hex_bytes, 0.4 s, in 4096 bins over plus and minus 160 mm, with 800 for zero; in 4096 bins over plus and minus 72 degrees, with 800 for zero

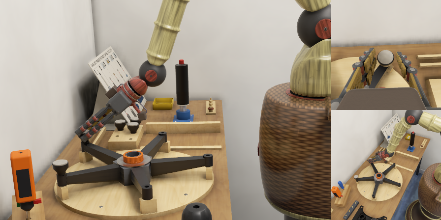R -265 465 1422, -77 63 7, 9 0 100, 51. Base. Camera 582, -1 28 96, 100 4 0

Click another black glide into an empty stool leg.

9EB9145AA7D87F78289D9800800800
